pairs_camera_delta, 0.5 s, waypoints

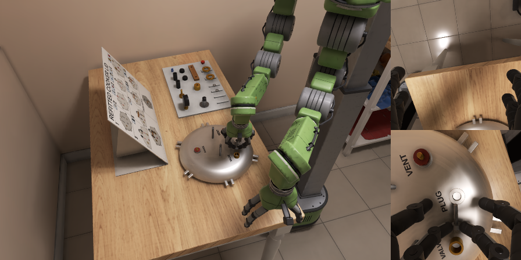R 165 48 1181, 4 50 87, 100 3 -7, 59, tips 18 -37 147, 18 37 146, -18 12 148, -18 -12 148. L 219 247 855, 3 69 72, -100 7 -3, 126, tips 18 74 147, 18 -74 147, -18 -74 147, -18 74 147. Base. Camera 1730, -3 -70 -72

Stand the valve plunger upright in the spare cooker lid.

R: position x=+3 y=+2 z=+6 rotation rx=+4.1 ry=+0.1 rz=-0.3 grip=+1 index index_x=+0 index_y=+0 index_z=+0 middle middle_x=+0 middle_y=-15 middle_z=-7 ring ring_x=+0 ring_y=+16 ring_z=-7 | L: position x=+0 y=-1 z=+0 | base forward=+0 left=+0 turn_left=+0.0
